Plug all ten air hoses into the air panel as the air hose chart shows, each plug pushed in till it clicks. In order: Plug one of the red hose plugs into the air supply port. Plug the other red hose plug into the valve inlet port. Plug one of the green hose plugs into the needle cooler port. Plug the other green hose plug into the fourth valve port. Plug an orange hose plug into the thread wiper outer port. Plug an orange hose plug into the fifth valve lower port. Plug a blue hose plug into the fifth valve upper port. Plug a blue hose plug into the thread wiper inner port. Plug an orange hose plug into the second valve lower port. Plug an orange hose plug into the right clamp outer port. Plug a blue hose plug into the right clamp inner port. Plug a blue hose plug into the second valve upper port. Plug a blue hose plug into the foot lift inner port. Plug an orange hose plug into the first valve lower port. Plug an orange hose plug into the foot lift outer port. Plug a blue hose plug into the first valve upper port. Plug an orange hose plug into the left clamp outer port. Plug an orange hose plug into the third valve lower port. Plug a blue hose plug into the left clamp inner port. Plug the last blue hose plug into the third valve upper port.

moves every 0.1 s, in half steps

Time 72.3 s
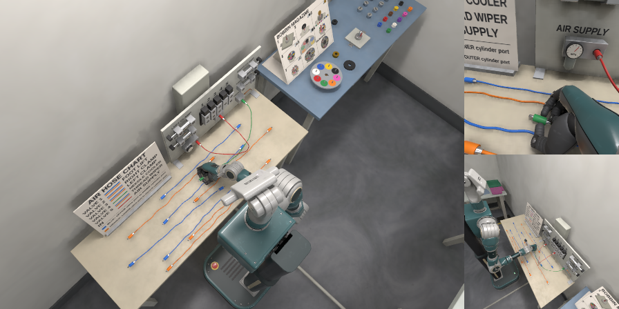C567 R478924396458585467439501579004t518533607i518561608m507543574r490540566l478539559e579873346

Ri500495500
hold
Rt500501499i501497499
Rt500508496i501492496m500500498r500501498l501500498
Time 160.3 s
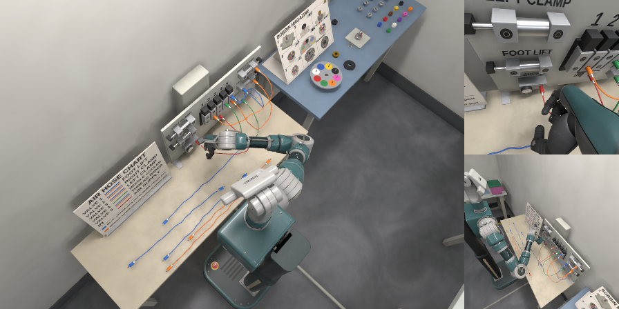C567 R482878409473590465475528593009t517530606i518565608m506543574r490540566l479539560e584843406

R424542388513462517500
R424542388511462516500
R426542389511464516500e454550464
R426544389509468515500e453548463
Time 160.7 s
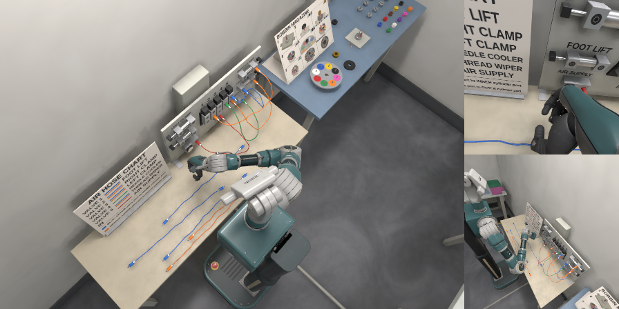C567 R467887386472589465449516584009t517530606i518565608m506543574r490540566l479539560e575855399

R428546390509470515500
R428546390508474514500
R429552391506476513500
R430560394504480512500e450538445
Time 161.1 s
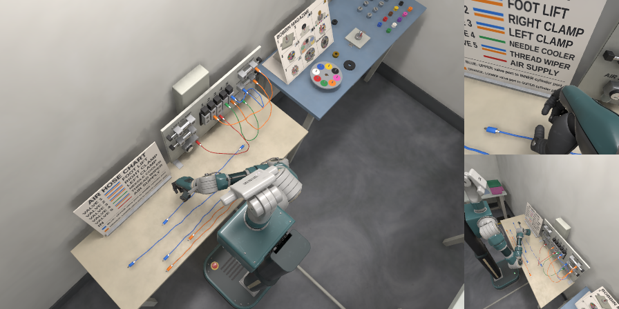C567 R452897364470588464433507573009t517530606i518565608m506543574r490540566l479539560e564865388

R437570405504482512500e455530448
R444578420504486509500e461526449
R459574441503490507500
R474558462501494506500
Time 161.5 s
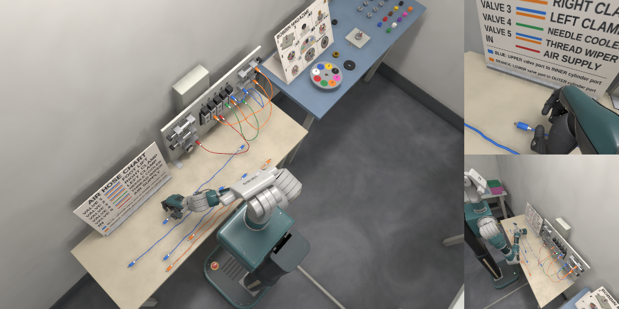C567 R441911348468587463425501567009t517530606i518565608m506543574r490540566l479539560e555870378

R487536483
R497516493
R499504497500500500500
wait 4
R502500501
